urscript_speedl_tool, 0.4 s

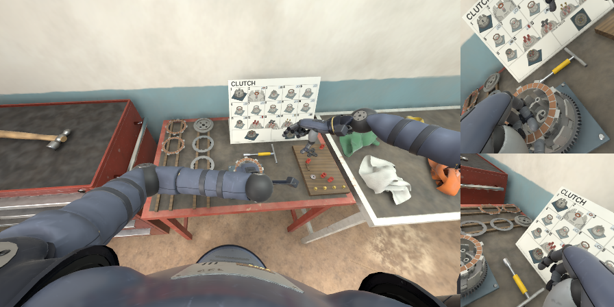R 250 506 413, -35 93 -11, -62 -14 77, 54, tips 15 0 124, 15 94 125, 6 44 74, -10 40 66, -21 39 60. L 78 583 278, 0 100 0, 7 0 -100, 6, tips 18 -31 107, 18 -60 108, 6 -45 63, -10 -43 56, -22 -42 51. Base. Camera 1474, 0 82 58, 100 0 0

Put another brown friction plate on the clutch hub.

speedl(in_tool([0.000, 0.000, 0.000, 0.00, 0.00, 0.00]), a=5) # right
rq_move(112) # right
set_thumb([0.000, 0.000, 0.000]) # right
set_index([0.000, 0.000, 0.000]) # right
set_middle([0.000, 0.000, 0.000]) # right
set_ring([0.000, 0.000, 0.000]) # right
set_little([0.000, 0.000, 0.000]) # right
speedl(in_tool([0.001, 0.000, 0.008, -0.18, 0.05, 0.09]), a=5) # left
rq_move(255) # left
set_thumb([0.000, 0.000, 0.000]) # left
set_index([0.000, 0.000, 0.000]) # left
set_middle([0.000, 0.000, 0.000]) # left
set_ring([0.000, 0.000, 0.000]) # left
set_little([0.000, 0.000, 0.000]) # left
set_base([0.000, 0.000, 0.000])
